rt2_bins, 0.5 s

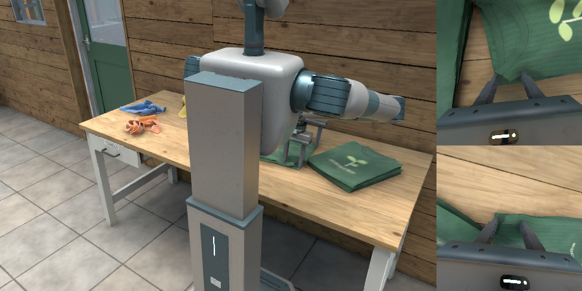R 423 1 822, -1 6 -100, -7 100 6, 62. L 649 16 822, 0 7 -100, -7 100 7, 62. Base. Camera -863 -551 1648, 70 53 -47, 59 -81 -3

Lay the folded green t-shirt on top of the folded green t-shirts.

0 128 128 126 132 128 128 132 128 128 126 128 128 128 131 128 128 128
